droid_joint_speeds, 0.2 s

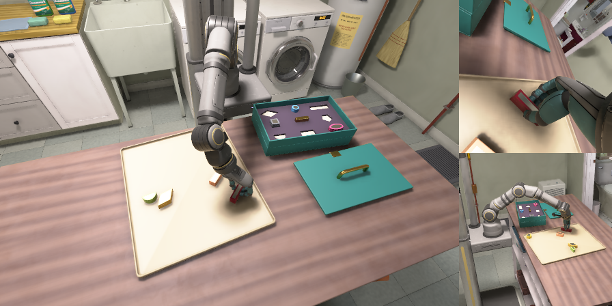R joints 18 46 -6 74 41 56 -90, 573 -108 885, -8 -7 -99, 68 72 -10, 15, tips 13 24 104, 20 52 105, 6 51 105. Torso joints 525. Base. Camera 903 -253 1478, -61 21 -76, 30 95 2

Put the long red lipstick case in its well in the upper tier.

[0.00, 0.00, 0.00, 0.00, 0.00, 0.00, 0.00, 0.99, 0.000, 0.000, 0.000, 0.000, 0.000, 0.000, 0.000, 0.000, 0.000, 0.000, 0.000, 0.000, 0.00]
